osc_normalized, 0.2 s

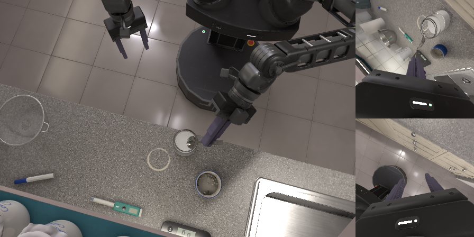R 432 -330 159, 14 11 -98, 65 -76 0, 66. L 679 -33 236, 72 -31 -62, -14 81 -57, 2. Camera 799 -90 968, -21 -5 -98, -25 97 0

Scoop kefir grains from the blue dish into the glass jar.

[0.000, 0.000, 0.000, 0.000, 0.000, 0.000, -0.20, 0.151, 0.200, -0.031, -0.171, 0.143, 0.159, 1.00]
